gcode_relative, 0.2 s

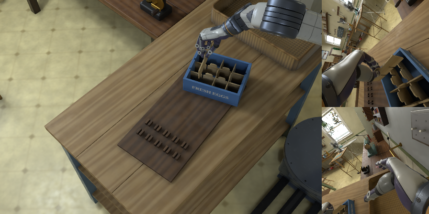R 507 -35 379, 33 82 -46, 92 -40 -4, 96, tips 15 -12 123, 21 106 124, 4 106 125, -13 107 122, -28 104 102. L 506 435 167, -8 36 -93, -92 -38 -7, 0, tips 15 -40 124, 23 -55 125, 6 -54 125, -10 -43 56, -21 -40 53. Base. Camera -134 1182 1281, 43 -35 -83, -68 -74 -5

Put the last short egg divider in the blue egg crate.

T2 G91 G1 X-0.5 Y0.3 Z-2.2 A-1.1 B-0.2 C0.0 S0.0
